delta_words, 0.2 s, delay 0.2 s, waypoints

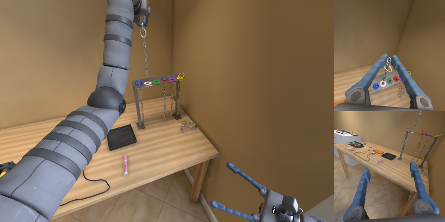R 189 484 242, -78 12 62, 56 -33 77, 124. L -111 49 750, 4 41 91, 100 0 -5, 12. Camera 702, 0 59 81, 100 0 0

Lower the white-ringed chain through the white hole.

L down 3 near 2 close 12
